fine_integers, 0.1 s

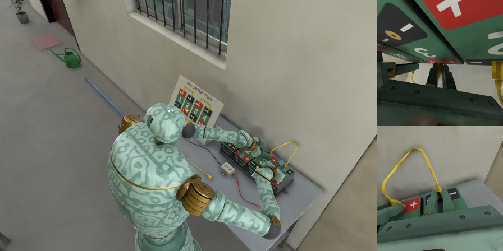R 650 -275 117, 92 -9 -39, -9 -100 1, 13. L 650 -165 119, 59 -53 -61, 67 74 0, 13. Base. Camera -252 -617 1265, 43 56 -70, 78 -63 -3
64979,-27476,11680,25710,-1150,17034,1259,65012,-16518,11865,8071,21096,-3959,1259,0,0,0

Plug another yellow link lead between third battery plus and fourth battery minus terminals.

65031,-27490,10297,25949,-1154,16746,42,65061,-16537,10519,8145,21309,-3927,0,-3,-25,1
